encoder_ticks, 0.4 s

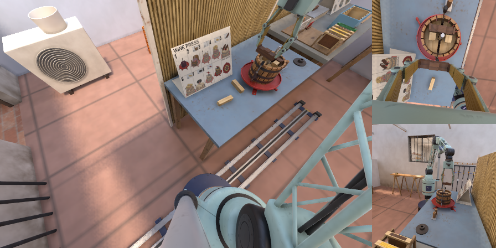R joints -14 34 88 1 59 36, 822 198 1035, -2 1 -100, -39 -92 0, 109. Torso joints 37. Base. Head 31 64. Camera 34 242 1445, 38 23 -90, 51 -86 0
1892,2430,3050,2060,2720,2456,109,37,0,0,2048,2399,2774

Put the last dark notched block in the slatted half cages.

1926,2484,2999,2050,2709,2428,98,37,0,0,2048,2399,2773
